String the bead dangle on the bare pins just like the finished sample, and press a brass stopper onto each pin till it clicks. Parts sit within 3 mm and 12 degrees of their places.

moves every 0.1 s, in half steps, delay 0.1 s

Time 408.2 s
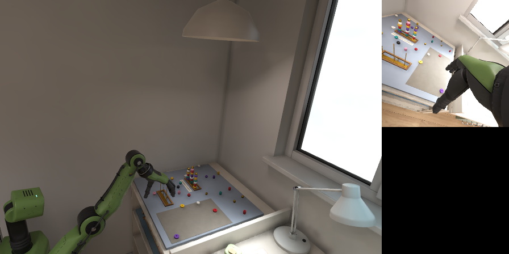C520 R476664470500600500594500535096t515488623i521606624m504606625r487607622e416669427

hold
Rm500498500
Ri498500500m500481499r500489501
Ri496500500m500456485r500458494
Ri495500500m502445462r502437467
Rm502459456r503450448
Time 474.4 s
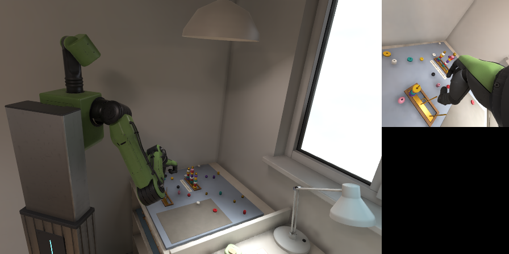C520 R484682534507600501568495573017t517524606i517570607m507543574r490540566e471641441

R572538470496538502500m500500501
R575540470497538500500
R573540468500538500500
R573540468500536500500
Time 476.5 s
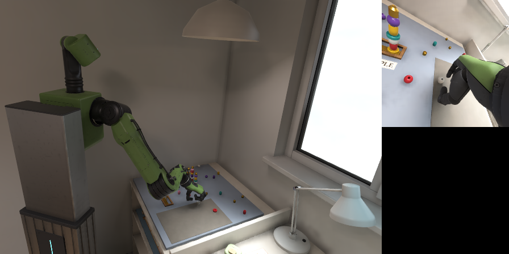C520 R522707517503600500599497510017t517524606i517570607m506543575r490540566e481636445

R515512508
R516514509500498500500
R515518508500490500500
R510522504500482500500
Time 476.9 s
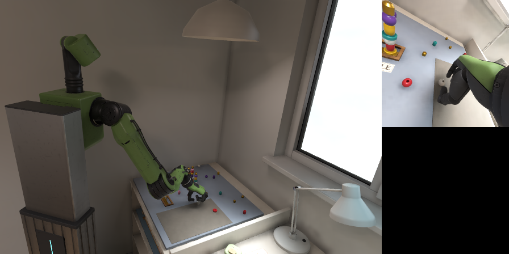C520 R525709518503600500600498509017t517524606i517570607m506543575r490540566e480637447

R506520502500480500500
R503516500500482500500
R500512500502488501500
R500508500502494501500
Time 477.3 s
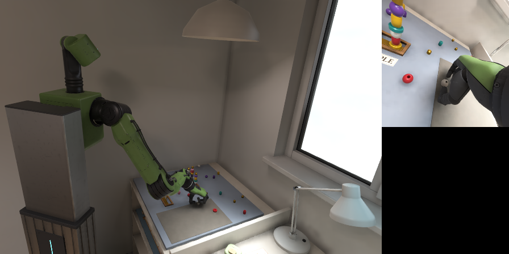C520 R526714519503600500598497522017t517524606i517570607m506543575r490540566e480638447

R500502500500498500500
hold
hold
Rt500504500i500496500
Rt500505500i501495500
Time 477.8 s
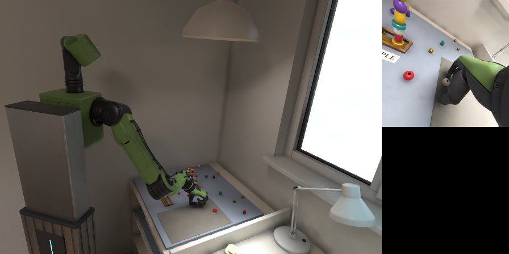C520 R526715519503600500597497525017t517524606i517570607m506543575r490540566e479638447

hold
Ri501495500
Rt500502500i500495500
Ri500495500
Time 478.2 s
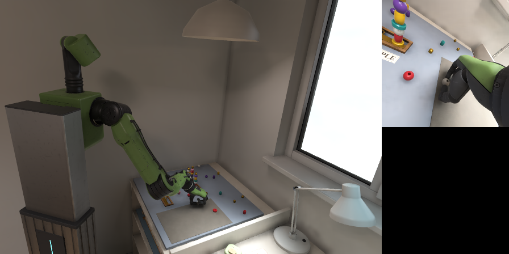C520 R526715519503600500597497524010t517529606i518564608m507543575r490540566e480638447

Ri499500500
Rt500500499i500499499m500500499r500500499
Rt500502499i500498499m500500497r500500497
R499492502500508500500i501496499
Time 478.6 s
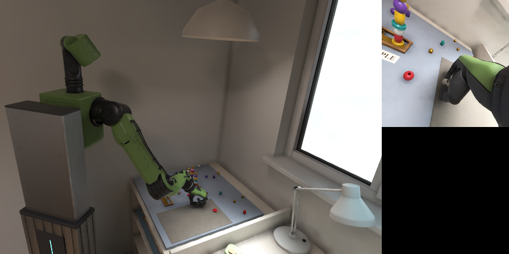C520 R526715519503600500597497524008t517530606i518562608m507543574r490540566e480638447

R499482502500516500500t500502499m500500497r500500497
R499474502500526500500t501502499i501496499m500500497r500500497
R496468502500528500500t500503499m500500497
R479452508497508497500m500500497r500501498
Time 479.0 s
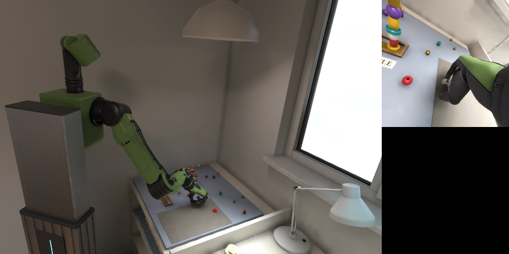C520 R526712519503600500599497514006t517531606i518561608m507544570r490540562e480638448

R461436514494484495500t500502499m500500497r500501498
R446434519493468496500
R438442522493462496500
R431450527493462499500
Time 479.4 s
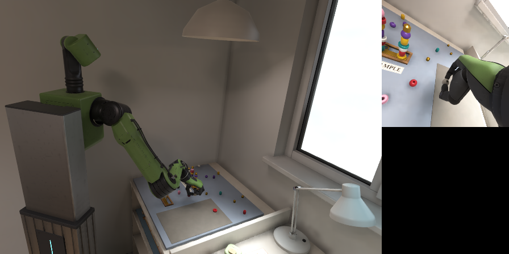C520 R519700521505600497598495520006t518532606i518561608m507544567r490541559e482635445

R427454529494462500500
R424456529497462500500
R422460528497462500500
R422464528499462502500
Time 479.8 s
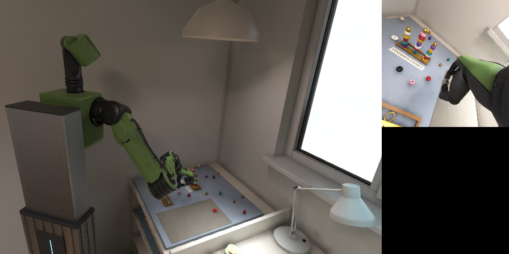C520 R505689527507600495589496546006t518532606i518561608m507544566r490541559e481634443

R421466529502462501500
R417472531506462502500
R414480531507462504500
R414498531506464505500
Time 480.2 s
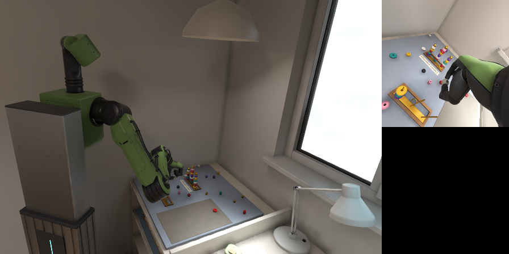C520 R489682533508600498573495568006t518532606i518561608m507544566r490541559e475639442

R418516529505470507500
R442530521503482508500
R467534511500492506500
R486528504499498504500
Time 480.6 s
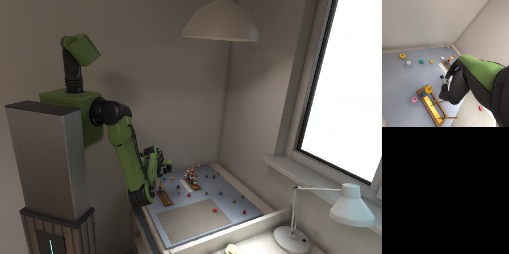C520 R473684539504600503557495582006t518532606i518561608m507544566r490541559e460648443

R496516502
R500508500
hold
hold
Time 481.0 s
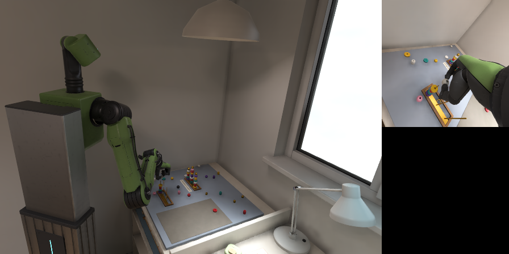C520 R472688539502600502557497582006t518532606i518561608m507544566r490541559e457649444

hold
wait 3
R496508502498496499500
R492518503498492499500
R492522503
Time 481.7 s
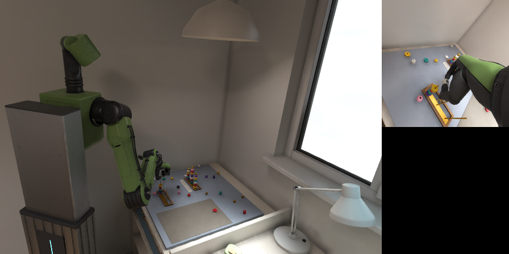C520 R471689539502600502556497583006t518532606i518561608m507544566r490541559e456649444

R496522502500496500500
R500522500500496500500
R500524500
R500528500500496500500
